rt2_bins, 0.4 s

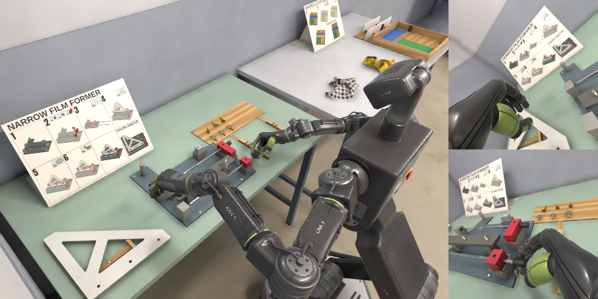R 440 45 58, -1 82 -57, 100 1 0, 10, tips 15 33 124, 23 59 125, 7 57 125, -10 43 56, -22 42 51. L 428 515 198, 32 22 -92, -93 -14 -35, 18, tips 15 -31 125, 21 -64 126, 3 -64 125, -13 -64 121, -28 -66 110. Base. Camera -131 895 980, 49 -56 -67, -72 -69 5

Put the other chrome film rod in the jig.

0 128 138 128 128 128 128 255 128 130 126 128 127 128 128 128 128 128 128 128 128 128 128 128 128 128 128 128 128 207 128 128 128 128 128 128 128 128 128 128 128 128 128 128 128 128 128 128
